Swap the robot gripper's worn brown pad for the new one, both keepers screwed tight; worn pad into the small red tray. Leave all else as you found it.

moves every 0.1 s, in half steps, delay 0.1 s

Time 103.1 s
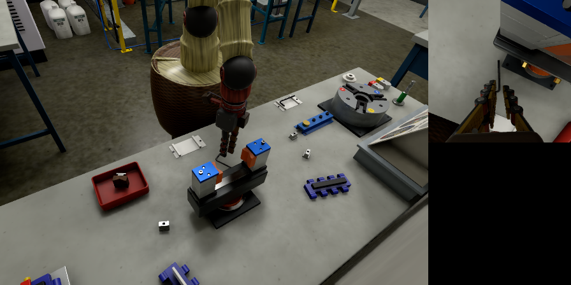C547 R523658385499600501450500413014e506512454

R501518503
hold
hold
hold
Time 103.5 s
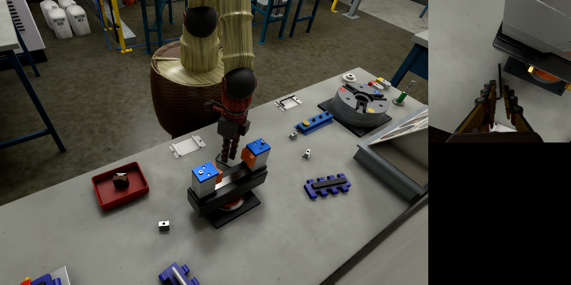C547 R524663385500600500449500414014e508514451

R500510500
R500524500
R500532500501500498500
R501526498
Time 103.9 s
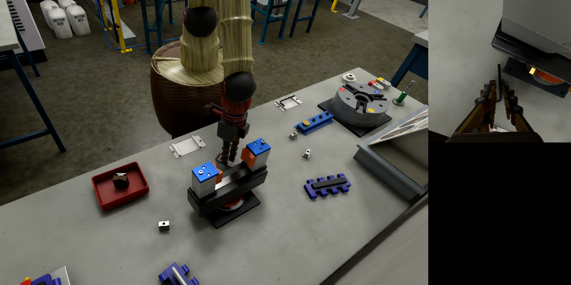C547 R524667385500600500449500414014e508516449

R500514500
hold
hold
hold
